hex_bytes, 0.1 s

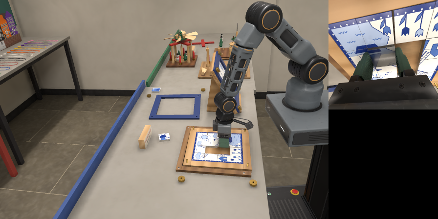R 192 744 989, 0 100 0, -20 0 -98, 49. Base. Camera 775, -4 50 87, 100 9 0

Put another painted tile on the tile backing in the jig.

800800800800800800571800800800
